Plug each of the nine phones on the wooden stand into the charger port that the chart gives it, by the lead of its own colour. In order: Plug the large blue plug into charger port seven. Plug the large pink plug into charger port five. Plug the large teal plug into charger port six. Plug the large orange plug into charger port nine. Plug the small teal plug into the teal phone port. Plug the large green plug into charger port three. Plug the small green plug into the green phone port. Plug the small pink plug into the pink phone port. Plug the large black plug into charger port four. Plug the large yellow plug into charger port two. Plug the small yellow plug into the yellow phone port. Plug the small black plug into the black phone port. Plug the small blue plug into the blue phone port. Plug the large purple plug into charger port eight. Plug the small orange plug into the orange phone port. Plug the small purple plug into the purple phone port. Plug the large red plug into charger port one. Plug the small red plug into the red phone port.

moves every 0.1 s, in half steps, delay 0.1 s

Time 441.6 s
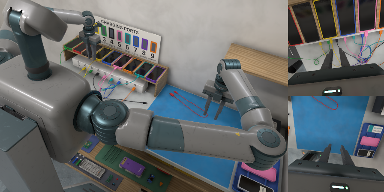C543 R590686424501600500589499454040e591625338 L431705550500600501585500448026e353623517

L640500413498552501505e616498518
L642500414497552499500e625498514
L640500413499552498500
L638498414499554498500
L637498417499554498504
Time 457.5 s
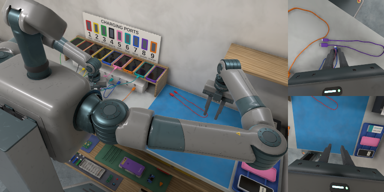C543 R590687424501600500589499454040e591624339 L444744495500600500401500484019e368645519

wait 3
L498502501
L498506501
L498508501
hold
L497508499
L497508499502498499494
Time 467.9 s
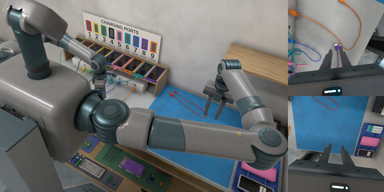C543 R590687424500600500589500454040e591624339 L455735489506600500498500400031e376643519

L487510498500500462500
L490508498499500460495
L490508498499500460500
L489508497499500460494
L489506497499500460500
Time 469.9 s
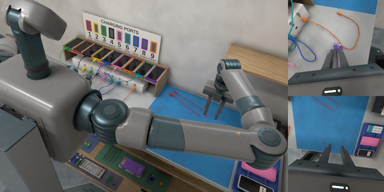C543 R590687424500600500589499454040e591624339 L451744488557582498498499400022e334659505

L499498498
L506498499
L515498499e521500509
L520498499e526502511
L521498498e526502511
hold
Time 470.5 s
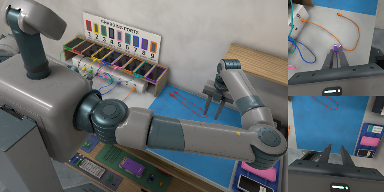C543 R590687424501600500589499454040e591624339 L453743488557582498498499400022e336659506

hold
hold
hold
L500502500502500499478
hold
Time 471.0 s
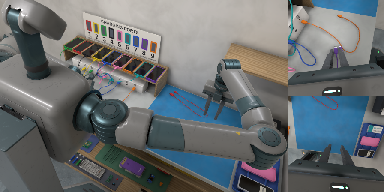C543 R590687424501600500589499454040e591624339 L455743488557582498498499400022e338659507

hold
hold
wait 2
L500502500500500500510
L500502500500500500505
hold
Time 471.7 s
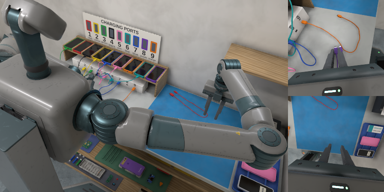C543 R590687424501600500589499454040e591624339 L455743488557582498497500400025e338660507

hold
L502504499
L504506498
L506506499
hold
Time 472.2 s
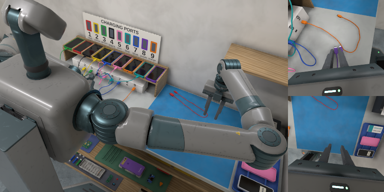C543 R590687424501600500589499454040e591624339 L455743488557582498497499400019e338660507

L504506498500498500480
L502506499
hold
hold
L501506502503500501500
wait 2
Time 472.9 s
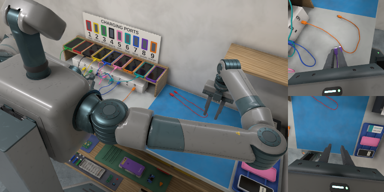C543 R590687424501600500589499454040e591624339 L456743488558582498498499400015e339660507

hold
L505484506500492500500
L515464515500480500500
L533458532500456500500
L551466550502432499500
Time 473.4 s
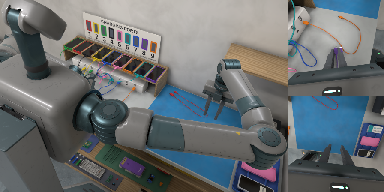C543 R590687424500600500589499454040e591624339 L457741489557582500502499400015e340660507

L562476562502414499500e591574502
L565480568502406499500e619576503
L565482572502404499500e636570501
L563486573502406499500e645562496
L556492577503422501500
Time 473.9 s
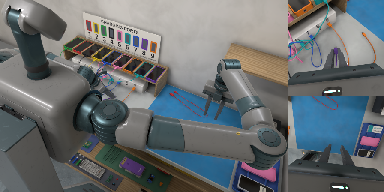C543 R590687424501600500589499454040e591624339 L470736502547582532557499418015e358673508

L549502580503440501500
L543508581503458501500
L536512578502472499500
L530510566502484499500e539496502
L523506551
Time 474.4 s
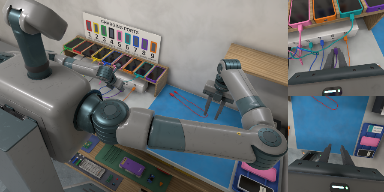C543 R590687424500600500589499454040e591624339 L481737519528582549587500450015e379680507

L514502531
L506500515
L501498506
hold
hold
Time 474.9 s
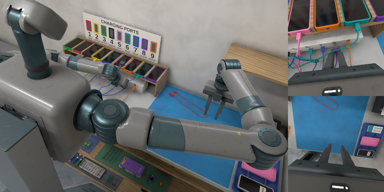C543 R590687424500600500589499454040e591624339 L485738526527582550588500453015e383679507

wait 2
L499498503499498498500
L499498507
L500498509
L500498509
L502498508
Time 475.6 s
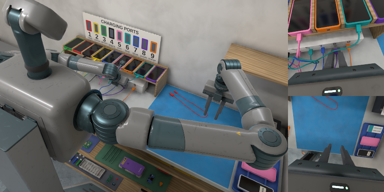C543 R590687424500600500589499454040e591624339 L485738527527582550588500453015e383679507

L502498508
L503498510
L504498512
L506498515
L507498517
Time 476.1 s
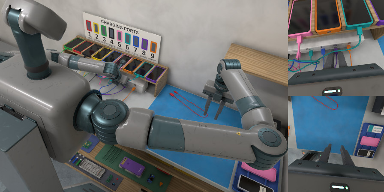C543 R590687424501600500589499454040e591624339 L485738529527582550588500453015e383678508

L508498520
L508498520
hold
hold
L502498508
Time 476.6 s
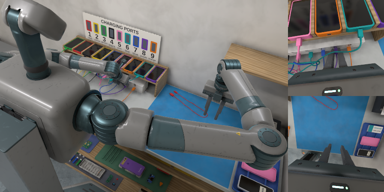C543 R590687424500600500589499454040e591624339 L486738530526583549588500453015e384678508

L499498503
L497498499
L496498497
hold
hold
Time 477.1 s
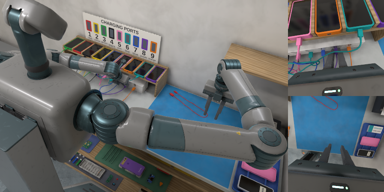C543 R590687424500600500589499454040e591624339 L486738530527582550589500453015e384679508

hold
hold
hold
L495496496
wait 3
L495496496500500500512
hold
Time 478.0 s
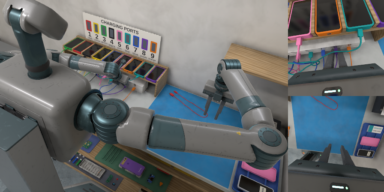C543 R590687424500600500589499454040e591624338 L486738530527582550588499453015e383679507

hold
hold
L497498499500498500507
L494488492
L490474485500500500506
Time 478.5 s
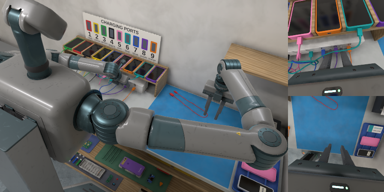C543 R590687424500600500589499454040e591624339 L486738530527582551589500454034e383679507

L487466480e497486508
L488468481e498484510
L491478487
L494486492
hold
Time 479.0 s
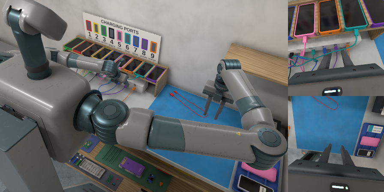C543 R590687424500600500589499454040e591624339 L484732526527582551589500454040e382676509

hold
hold
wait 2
L493476486
L484452470
L473422453
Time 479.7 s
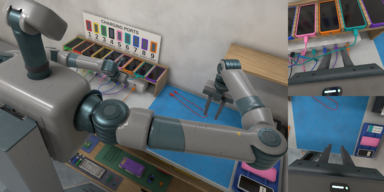C543 R590687424500600500589499454040e591624339 L484731525527582551589500454040e382676509

L469404437498500501500e504466516
L480398420491504505500e527458517
L499406403483508511500e558456515
L534434392472514519500e591448513
L561460384461520525500e617430511
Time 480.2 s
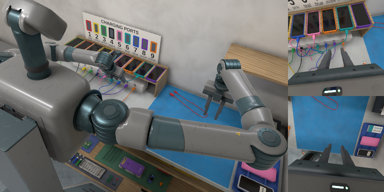C543 R590687424501600500589499454040e591624339 L480712511526584547588499452040e385669512

L576476383457522530500e630416506
L581482383453524531500e635432490
L579488384454524533500e637438478
L574502387458522531500e629454466
L556540414467518524500e599488464
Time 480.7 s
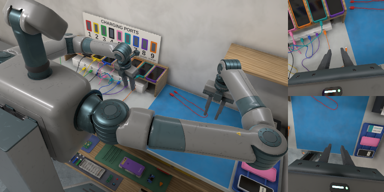C543 R590687424500600500589499454040e591624339 L496707487511598516579501438040e412655512

L536580443479512516500
L515612472
L503618489
L498602496
L496578497
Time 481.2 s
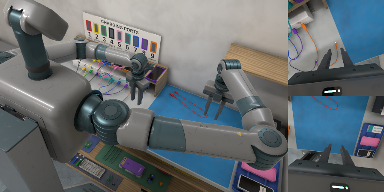C543 R590687424500600500589499454040e591624339 L504723475499600500573500432040e424660505

L499546498
L497522499
L497506499
hold
hold
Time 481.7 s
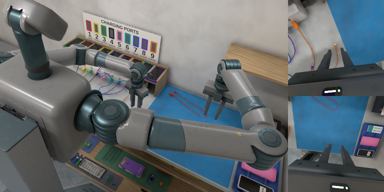C543 R590687424500600500589499454040e591624339 L504734475500600500573500432040e423666503

hold
hold
L497514499500498500489
L497530499500496500481
L497544499500494500500
L498546501500494500500
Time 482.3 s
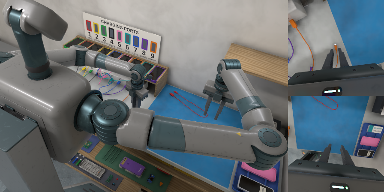C543 R590687424500600500589499454040e591624339 L504737475500600500574500433021e423668503

L498540501
L497530499
L497518499
hold
hold
